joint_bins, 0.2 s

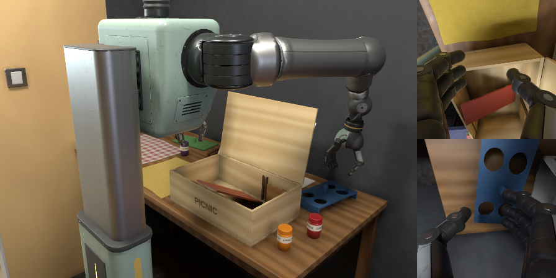R joints 92 30 -116 64 -65 19 33, 636 -256 949, -4 12 -99, -6 99 12, 43, tips 0 -32 145, 23 30 147, 0 30 147, -23 30 147. L joints 106 49 -118 140 -72 -5 -17, 344 218 1007, -1 0 -100, 97 -24 -1, 59, tips 0 39 145, 23 -38 147, 0 -38 147, -23 -37 147. Torso joints 841. Base. Camera -472 -757 1437, 65 69 -32, 73 -68 0

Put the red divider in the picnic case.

120 118 138 121 128 122 161 88 128 128 128 128 128 128 128 128 128 128 128 128 133 154 122 129 124 126 136 120 128 128 128 128 128 128 128 128 128 128 128 128 129 128 128 128
